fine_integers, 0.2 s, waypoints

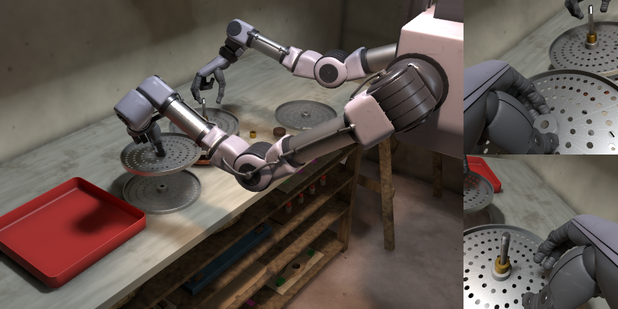R 706 -54 150, -19 26 -95, 80 60 1, 40, tips 15 20 124, 23 75 125, 5 75 125, -11 40 66, -27 38 59. L 652 238 134, -15 -25 -96, -81 58 -3, 23, tips 17 -24 124, 22 -63 126, 5 -62 125, -12 -43 56, -28 -40 50. Base. Camera -219 1122 866, 50 -69 -52, -82 -58 -1
70636,-5429,14962,-12766,-25395,-2207,4006,1517,1954,12410,2297,7454,12530,500,7467,12492,-1129,3985,6565,-2706,3767,5918,65245,23824,13407,13071,-25641,2299,2271,1674,-2443,12430,2183,-6263,12568,500,-6166,12518,-1182,-4333,5558,-2779,-4034,5044,0,0,0

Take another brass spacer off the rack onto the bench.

70136,-2429,14369,-12819,-25432,-2252,4027,1528,1962,12412,2304,7371,12529,500,7472,12489,-1153,4050,6540,-2733,3760,5926,64993,24837,8722,13085,-25634,2297,789,2014,-5328,11433,2034,-4523,11915,500,-5169,12082,-1174,-4342,5560,-2758,-4042,5038,-1,3,-3
